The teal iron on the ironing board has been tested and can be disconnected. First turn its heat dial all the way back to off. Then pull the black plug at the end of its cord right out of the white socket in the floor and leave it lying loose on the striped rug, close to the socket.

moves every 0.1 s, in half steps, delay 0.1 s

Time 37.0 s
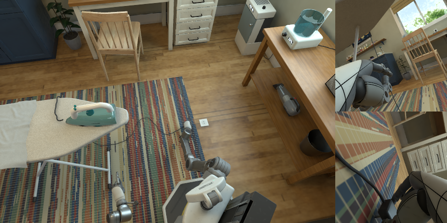C559 R556970493549581531471482594017t515529634i516575635m507549567r489546560e552905375 L419871333486573567547564439000t527415603i531381631m505456570r489459563e438860198

Rt500534487i506465486e556514500
Rt500534487e556512502
R500514500t500534487e558510504
Rt500533487e559508508
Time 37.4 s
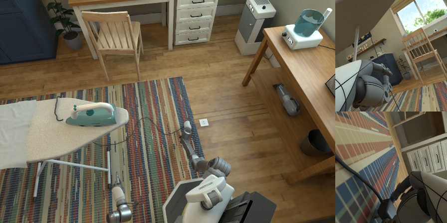C559 R556970493549581532471481594016t515529634i521575635m507549567r489546560e563908376 L418871333486573567547564439000t527415603i531381631m505456570r489459563e438860198

Rt501533487e559504510
Rt500528490i500469488e559500514
R500518496t500512497i499487497
Rt500499500i501500500
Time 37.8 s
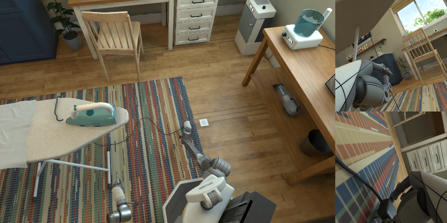C559 R556970493549581532471481594017t515529634i520575635m507549567r489546560e573908379 L419871333486573567547564439000t527415603i531381631m505456570r489459563e438860198

Ri501500500
R502514498t500499500i502500500
R500504500t500499500
R500500502t500498500i501501500
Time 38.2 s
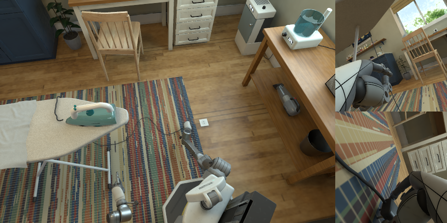C559 R556971492549582531471482594020t515527634i522577636m507549567r489546560e573908379 L419871333486573567547564439000t527415603i531381631m505456570r489459563e438860198

R496492500t499493500i499506500m500499503r500499502
R494482497t498488500i497512500m500498507r500499506
R489466491t498487500i496513500m500498508r500497507e508506479
R486448484t498488500i496513500m500499508r500498507e509508473
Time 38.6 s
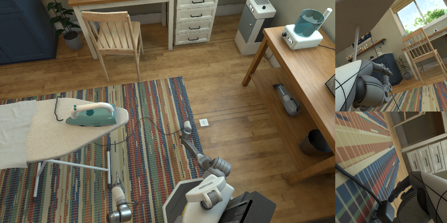C559 R555966491548582531471482594035t513517634i519588636m507547574r489545565e573908377 L418871333486573567547564439000t527415603i531381631m505456570r489459563e438860198

R479434470t498489500i497511500m500500506r500499505e524512468
R477426453t498489500i498511499r500500504e545512471
R474424445t498489500i499511500e555508478
R474428443t498489500i500511499m500500501e544504483
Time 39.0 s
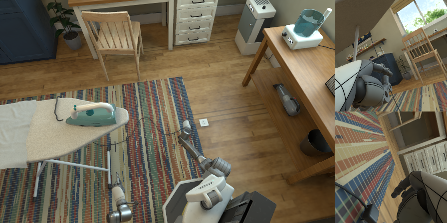C559 R550950483548582532470481594055t511503634i516603636m507547579r489543571e581910372 L419871333486573567547564439000t527415603i531381631m505456570r489459563e438860198

R477440451t498489500i500510499e531502489
R484456464t498490499e517500492
R490478479t499494499e507500495
hold
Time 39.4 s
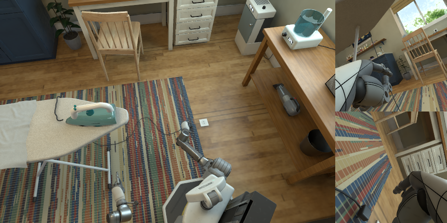C559 R547940475548582532470481594072t509490633i516611635m507547580r489543571e585911369 L418871333486573567547564439000t527415603i531381631m505456570r489459563e438860198

R498502500
hold
hold
hold
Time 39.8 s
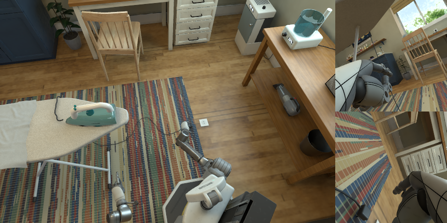C559 R547940474549582531471482594073t509490633i516611635m507547580r489543571e585911370 L418871333486573567547564439000t527415603i531381631m505456570r489459563e438860198

hold
hold
hold
hold
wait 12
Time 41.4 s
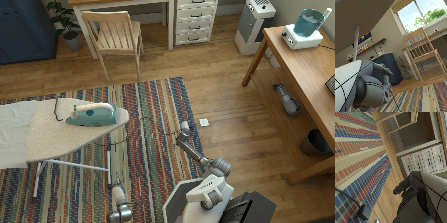C559 R547940474549582531471482594073t509490633i516611635m507547580r489543571e585911370 L419871333486573567547564439000t527415603i531381631m505456570r489459563e438860198

done
